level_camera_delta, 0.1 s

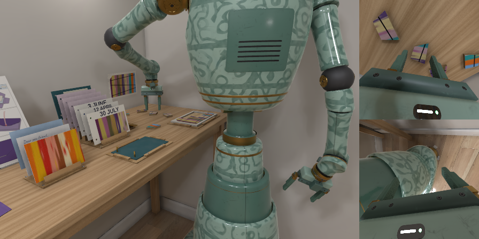R 473 571 857, -32 87 38, 91 39 -14, 110. L -152 302 1277, 0 100 0, -100 0 7, 58. Base. Camera 1139, -1 28 96, 100 2 0

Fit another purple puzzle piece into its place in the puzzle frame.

R500500500 L500503500 B500500500
